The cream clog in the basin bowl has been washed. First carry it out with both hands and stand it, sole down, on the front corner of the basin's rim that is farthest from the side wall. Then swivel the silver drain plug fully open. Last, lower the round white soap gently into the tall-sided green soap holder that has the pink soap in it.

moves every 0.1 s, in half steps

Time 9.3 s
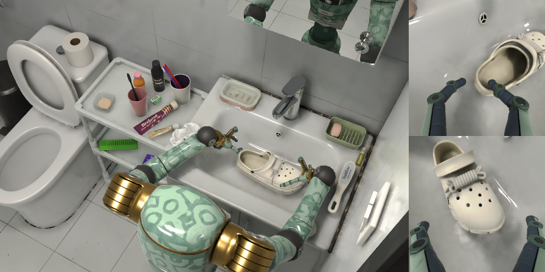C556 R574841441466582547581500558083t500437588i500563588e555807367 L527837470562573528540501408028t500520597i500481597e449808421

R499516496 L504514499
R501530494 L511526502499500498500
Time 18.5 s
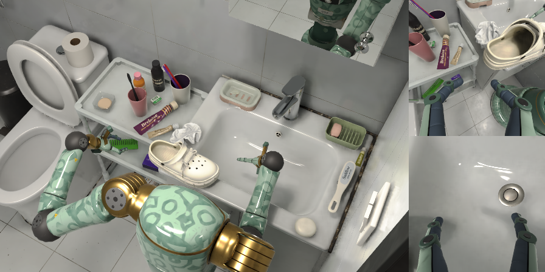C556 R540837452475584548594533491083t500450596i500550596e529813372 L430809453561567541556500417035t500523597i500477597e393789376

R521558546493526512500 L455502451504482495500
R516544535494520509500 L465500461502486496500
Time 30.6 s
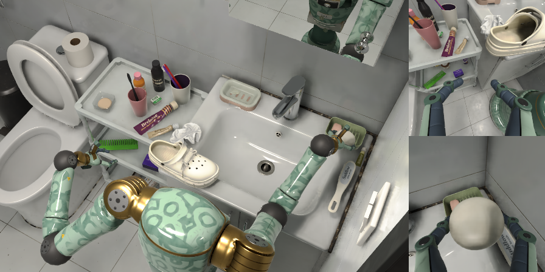C556 R609800453561561551564500423059t500464597i500534597e546803386 L422814445559565548564499423035t500523597i500477597e398797362

R543470575500522500500
R535474563500518500500
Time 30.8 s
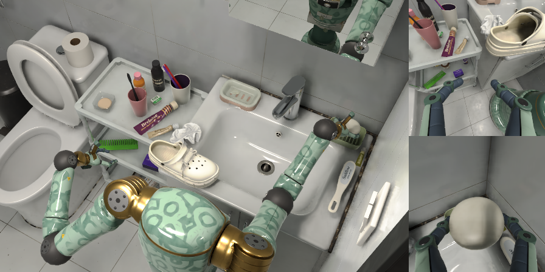C556 R613797459564561547559500419059t500464597i500534597e549794393 L422814445559565548564499423035t500523597i500477597e398797362

R524482544500512500500
R517488525500508500500
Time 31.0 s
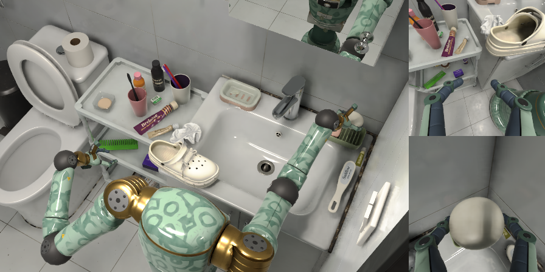C556 R615795465566561543555500416059t500464597i500534597e552785396 L422814445559565548564499423035t500523597i500477597e398797362

R508494509
hold
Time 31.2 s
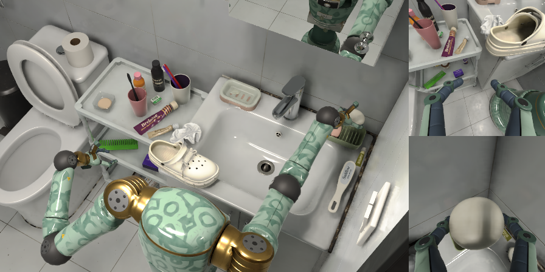C556 R617795467567561542554500416059t500464597i500534597e553782397 L422814445559565548564499423035t500523597i500477597e398797362

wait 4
R499498496
hold
hold
R499500496
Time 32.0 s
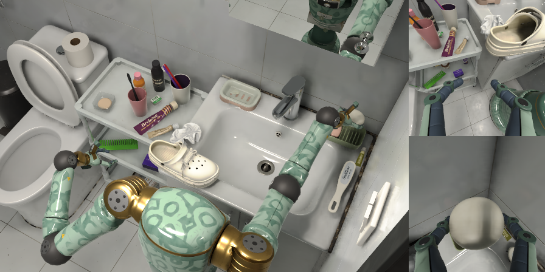C556 R616795466567561542554500416059t500464597i500534597e553782397 L422814445559565548564499423035t500523597i500477597e398797362

R501508497e503506501 L501508497e501510502
R501524497e501524504 L501524497e503526501
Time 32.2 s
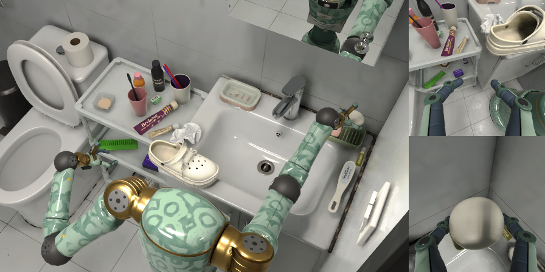C556 R617796466567561542554500416059t500464597i500534597e553783397 L422815445559565548564499423035t500523597i500477597e399798362

R501540497e497540507 L501538497e504538502
R501552497e494548506 L501548497e506542501
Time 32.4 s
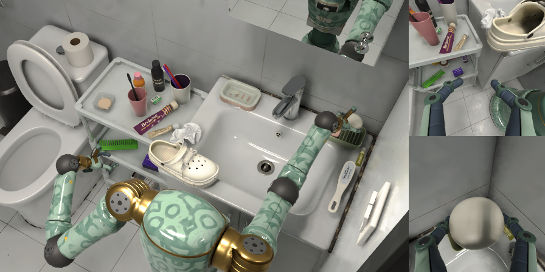C556 R617802467567562542554500416059t500464597i500534597e553788398 L422820445559565548564499423035t500523597i500477597e399802362

R499548496e496546505 L501546497e506542501
R499538496501502502500e497542507 L502538499e504538502
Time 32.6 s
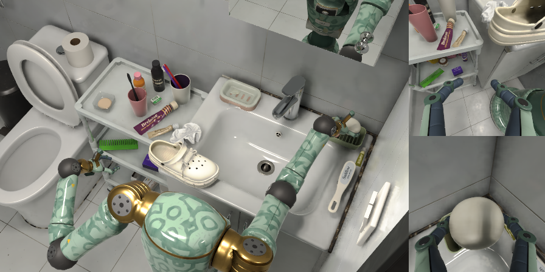C556 R616807466567562542553500415059t500464597i500534597e552793398 L422825445559565548564499423035t500523597i500477597e400806362

R501534497e497540507 L501536497e502536503
R501534497500500500500e497542507 L499536498e501538502
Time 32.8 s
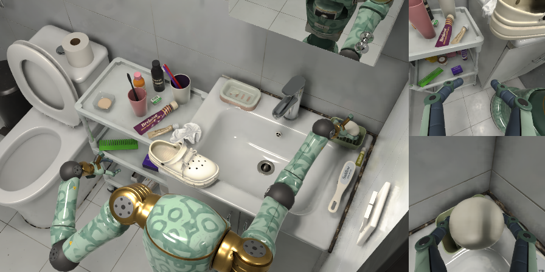C556 R617811467567562542553500415059t500464597i500534597e552798399 L422830445559565548564499423035t500523597i500477597e400810362

R499534496e496544508 L501534497e502538503
R499524496e494540509 L501526497e502536503
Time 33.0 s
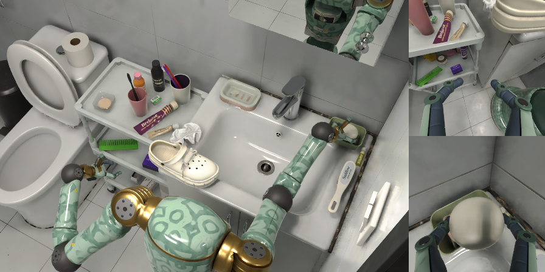C556 R616814466567562542553500415059t500464597i500534597e551803399 L422833445559565548564499423035t500523597i500477597e401815362

Re497524509 Le499524503
hold
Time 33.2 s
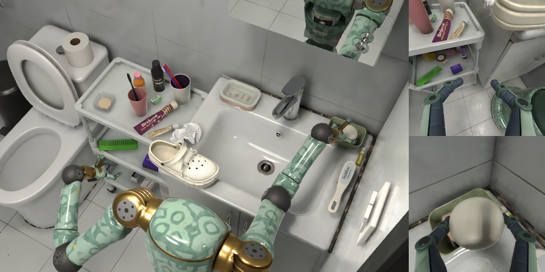C556 R616816466567562542553500415059t500464597i500534597e550806400 L422834445559564548564499423035t500523597i500477597e401818362

hold
hold
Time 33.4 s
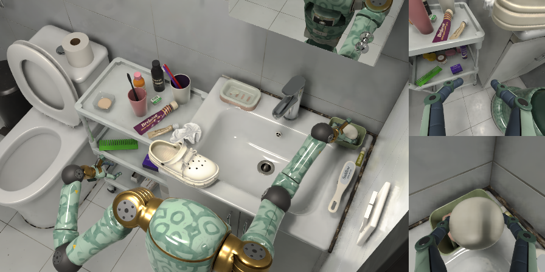C556 R616815466567562542553500415059t500464597i500534597e550806401 L422834445559565548564499423035t500523597i500477597e401818362

hold
R506504501
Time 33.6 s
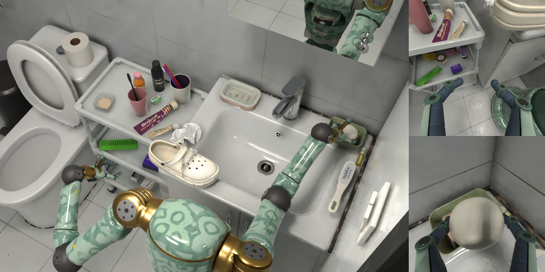C556 R617816467567562542553500415059t500464597i500534597e550806400 L422834445559565548564499423035t500523597i500477597e401817362

R512508507500498500500
R518512512
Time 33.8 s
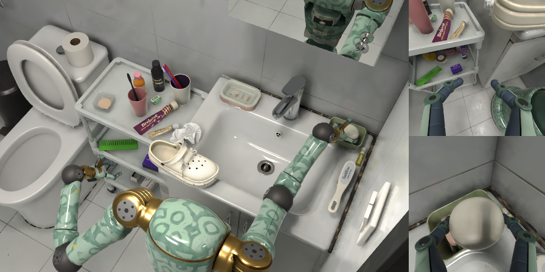C556 R618817468566562542554500416059t500464597i500534597e552805401 L422834445559565548564499423035t500523597i500477597e401818362

R521518517502498499500
R520522516
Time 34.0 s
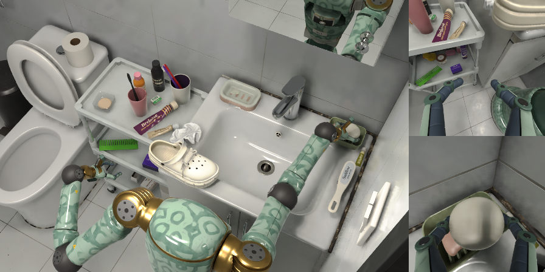C556 R621819470566561543554500416059t500464597i500534597e554801401 L422834445559565548564499423035t500523597i500477597e401818362

R515526512500498500500
R508526504
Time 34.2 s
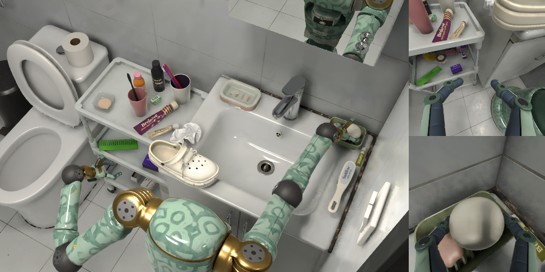C556 R622822472566562543555500416059t500464597i500534597e557797401 L422834445559565548564499423035t500523597i500477597e401818362

R502524499
R499518496
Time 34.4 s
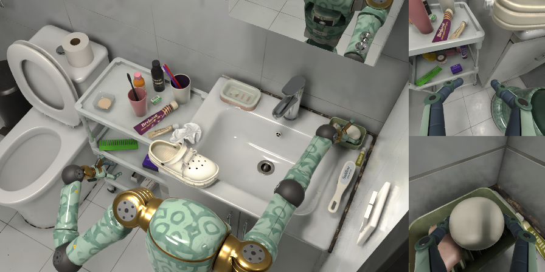C556 R622825472566561543555500416059t500464597i500534597e558795401 L422834445559565548564499423035t500523597i500477597e401818362

R499514496
R499510496
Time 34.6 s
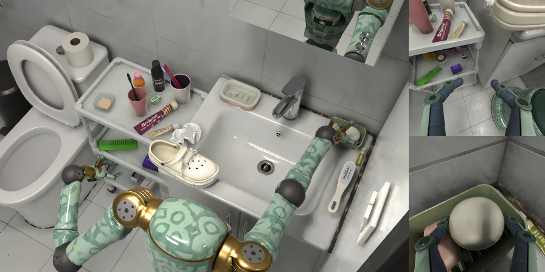C556 R622827472566562543555500416059t500464597i500534597e559795400 L422834445559565548564499423035t500523597i500477597e401818362

R499504496
hold
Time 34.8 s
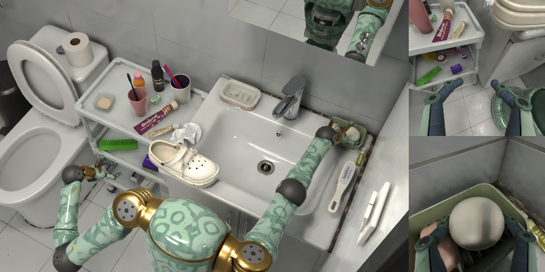C556 R622827472566562543555500416059t500464597i500534597e559794400 L422834445559565548564499423035t500523597i500477597e401818362

hold
Rt500513500i500482499
Rt500504500i500494500
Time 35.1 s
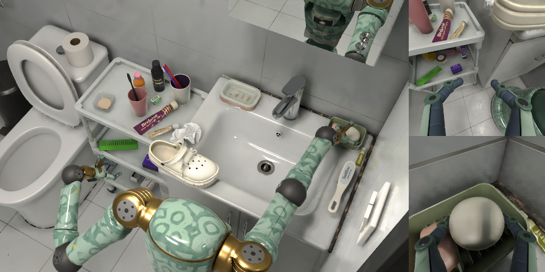C556 R622827472566562543555500416059t500464597i500534597e560794400 L422834445559565548564499423035t500523597i500477597e401818362

Rt500499500i500501500
Rt500497500i500503500
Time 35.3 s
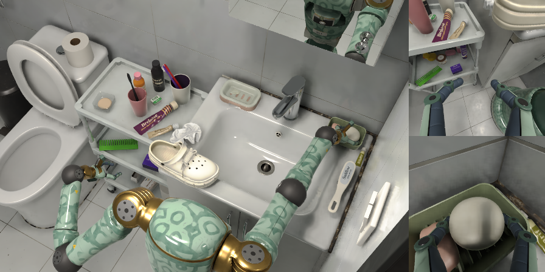C556 R622827472566562543555500416060t500463596i500534597e560794400 L422834445559565548564499423035t500523597i500477597e401818362

hold
hold
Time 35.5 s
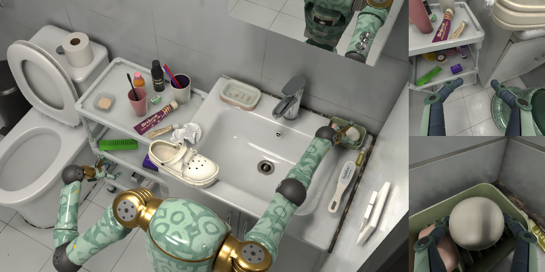C556 R622827472566562543555500416064t500461597i500536597e560794400 L422834445559565548564499423035t500523597i500477597e401818362

hold
R498494494
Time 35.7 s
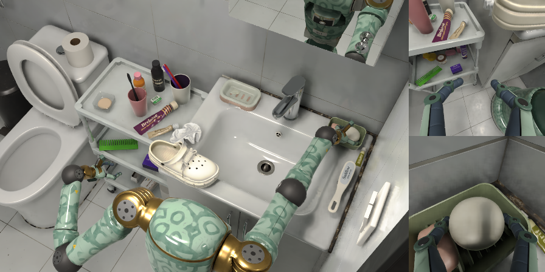C556 R622827472566562543555500416065t500461597i500537597e560794400 L422834445559565548564499423035t500523597i500477597e401818362

R498486494i500501500
R496472493
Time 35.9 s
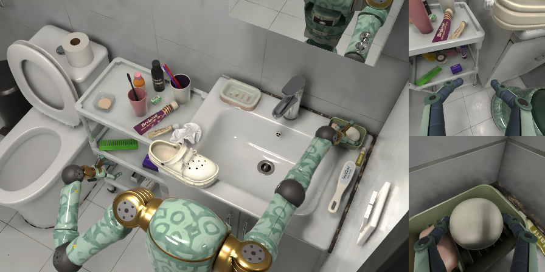C556 R622826472566562543555500416065t500461597i500537597e559795400 L422834445559565548564499423035t500523597i500477597e401818362

R492460491t500495500i500507500
R486444486t500491500i500510500
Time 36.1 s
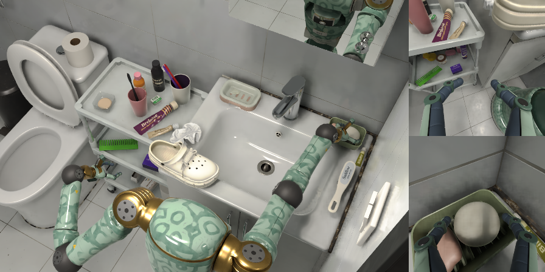C556 R621822471566561543555500416068t500460597i500538597e557798401 L422834445559565548564499423035t500523597i500477597e401818362

R482432481
R481430482
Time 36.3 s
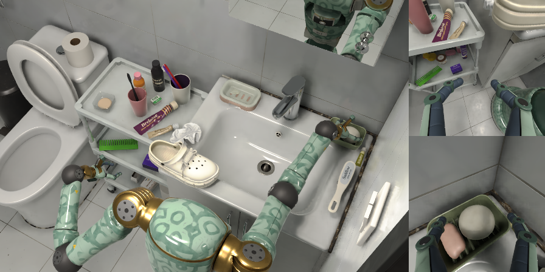C556 R620815470566562543555500416082t500453597i500546597e554801401 L422834445559565548564499423035t500523597i500477597e401818362

R482434483t500499500
R486450486
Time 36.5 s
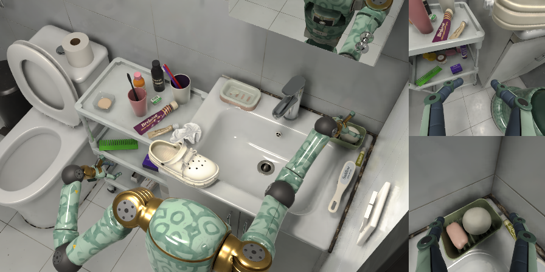C556 R617807468566562543555500416083t500452597i500547597e552801402 L422834445559565548564499423035t500523597i500477597e401818362

R491468489
R497484492
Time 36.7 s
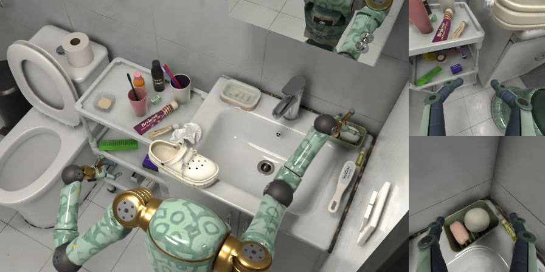C556 R616804467566562543555500416083t500452597i500547597e551801402 L422834445559565548564499423035t500523597i500477597e401818362

hold
R499498496
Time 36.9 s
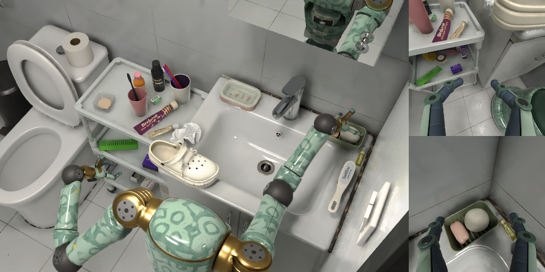C556 R616803467566562543555500416083t500452597i500547597e551801403 L422834445559565548564499423035t500523597i500477597e401818362

hold
hold
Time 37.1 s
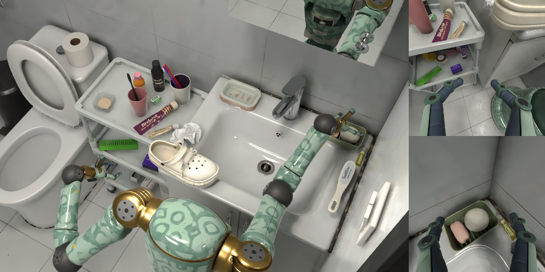C556 R616803467566562543555500416083t500452597i500547597e551801403 L422834445559565548564499423035t500523597i500477597e401818362

hold
hold
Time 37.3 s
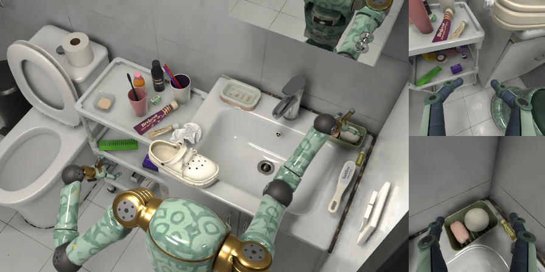C556 R616803467566562543555500416083t500452597i500547597e551801403 L422834445559565548564499423035t500523597i500477597e401818362

hold
hold
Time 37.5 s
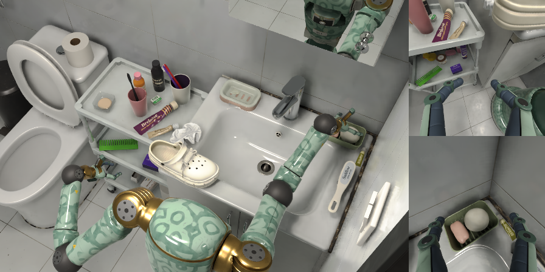C556 R616803467566562543555500416083t500452597i500547597e551801403 L422834445559565548564499423035t500523597i500477597e401818362

done
